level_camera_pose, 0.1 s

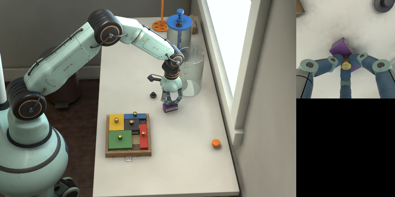R 93 1299 1344, 0 100 0, 70 0 71, 12, tips 0 -13 146, 12 7 147, -13 7 146. Base. Camera 1350, 0 69 72, 100 0 0
R523825586500600500570500571012t500500500i500500500m500500500 B500500500

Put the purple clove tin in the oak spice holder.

R523825586500600500570500571009t500521488i474485481m524486482
